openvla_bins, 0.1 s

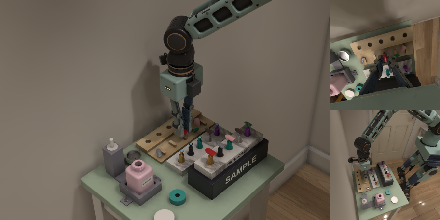R 47 44 1438, 4 78 63, 70 -47 54, 16. Base. Camera 990, -4 -78 -63

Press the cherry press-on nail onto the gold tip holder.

127 123 115 128 128 128 14 128 128 128
